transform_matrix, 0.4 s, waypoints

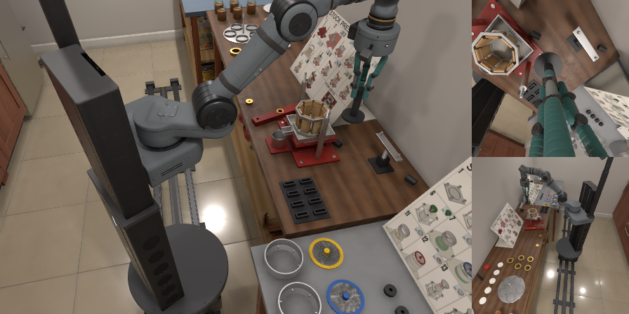R 559 -286 1069, 0 -1 -100, 90 -43 0, 20. Base. Camera -219 -708 1648, 42 55 -72, 79 -62 -1
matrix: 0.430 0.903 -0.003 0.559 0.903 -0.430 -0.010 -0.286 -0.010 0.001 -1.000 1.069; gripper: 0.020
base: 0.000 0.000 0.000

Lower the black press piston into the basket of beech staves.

matrix: 0.438 0.899 -0.003 0.546 0.899 -0.438 -0.001 -0.193 -0.002 -0.003 -1.000 1.068; gripper: 0.011
